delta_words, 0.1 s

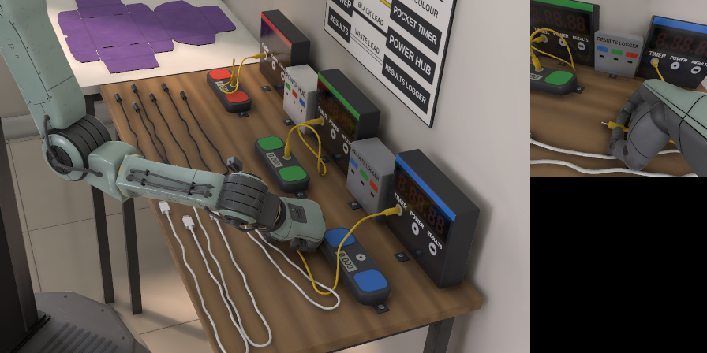R 81 925 1121, -11 90 42, 97 0 25, 0, tips 23 41 128, 25 66 130, 8 52 86, -14 48 76. Base. Camera 1702, 2 57 82, 100 -4 0

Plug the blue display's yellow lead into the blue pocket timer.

R up 2 tipaway 0t500510496i502491496m500500496r500500498 B500500500
